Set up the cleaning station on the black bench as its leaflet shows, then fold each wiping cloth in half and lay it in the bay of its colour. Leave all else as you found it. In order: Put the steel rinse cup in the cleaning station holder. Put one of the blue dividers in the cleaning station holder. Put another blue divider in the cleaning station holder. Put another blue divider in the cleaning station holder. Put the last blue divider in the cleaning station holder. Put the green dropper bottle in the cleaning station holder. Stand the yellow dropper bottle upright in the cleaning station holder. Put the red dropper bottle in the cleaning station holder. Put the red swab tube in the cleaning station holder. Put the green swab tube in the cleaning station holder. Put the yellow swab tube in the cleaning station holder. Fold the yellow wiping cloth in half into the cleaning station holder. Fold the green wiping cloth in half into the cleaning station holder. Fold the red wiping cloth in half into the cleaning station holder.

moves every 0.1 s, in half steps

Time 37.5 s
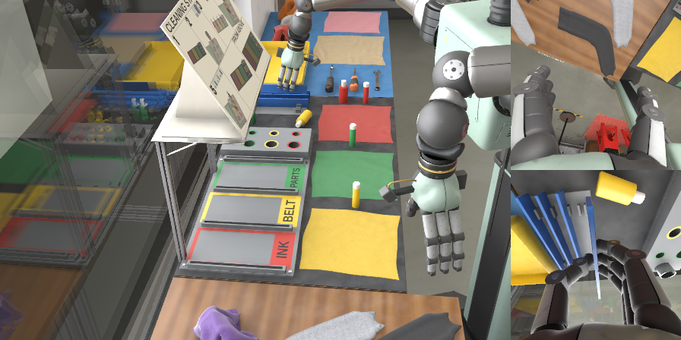C536 R513745716476597503485500401000t500490645i523507646m500508647r477508646e600655703 L567681445499600500483500599126t500576645i523426647m500426647r477426647e641595436

R489488426
R490494417
R490498415
R490498415
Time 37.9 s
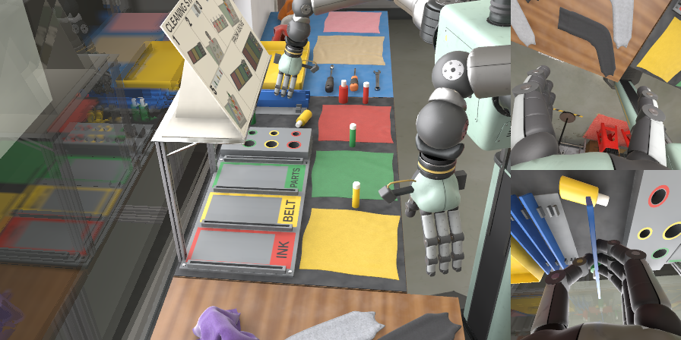C536 R510743699476597504485500401000t500490645i523507646m500508647r477508646e597655702 L566681445499600500483500599126t500576645i523426647m500426647r477426647e640595436

R490498415
R490498415
R490498415500498500500
R490498417
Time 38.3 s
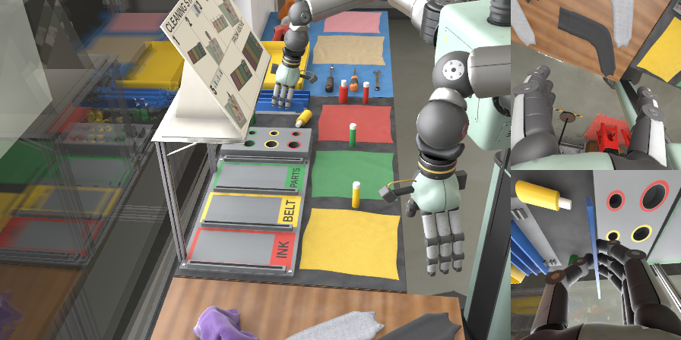C536 R507743681476597504486500401000t500490645i523507646m500508647r477508646e591654701 L566681445499600500483500599126t500576645i523426647m500426647r477426647e641595436

R490500417e455490484 Le498500499
R490502415t500521488i500489494r500489495
R490502417
R492512418
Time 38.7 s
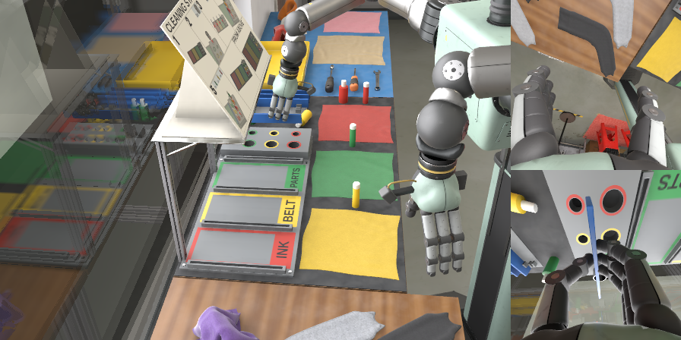C536 R504744662476597503486500401000t500490644i523507646m500508647r477508646e581653697 L566681445499600500483500599126t500576645i523426647m500426647r477426647e641595436

R489518419
R492524424
R493536433
R493544448e451506468
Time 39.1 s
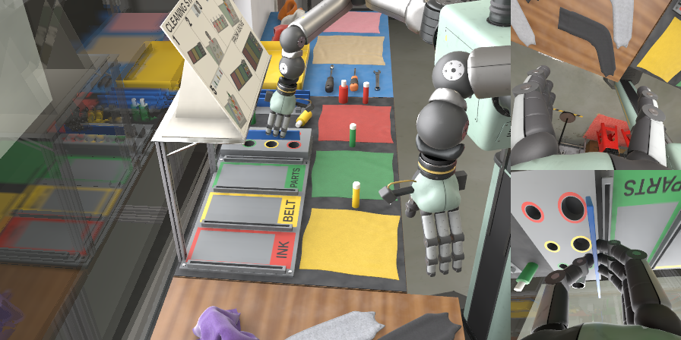C536 R502750646476597504486500401000t500490644i523507646m500508647r477508646e568653690 L566681445499600500483500599126t500576645i523426647m500426647r477426647e641595436

R496540465e463504476
R500530479
R502516492
hold
